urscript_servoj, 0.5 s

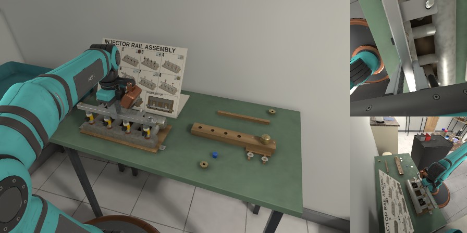R joints -47 -21 122 0 79 107, 316 278 124, -1 0 -100, 87 50 -1, 20. Camera 50 -420 671, 48 62 -62, 78 -63 -3
servoj([-0.8235, -0.3641, 2.1324, 0.0064, 1.3765, 1.8694])
rq_move(210)

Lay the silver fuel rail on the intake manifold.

servoj([-0.8262, -0.3649, 2.1348, -0.0023, 1.3743, 1.8738])
rq_move(171)
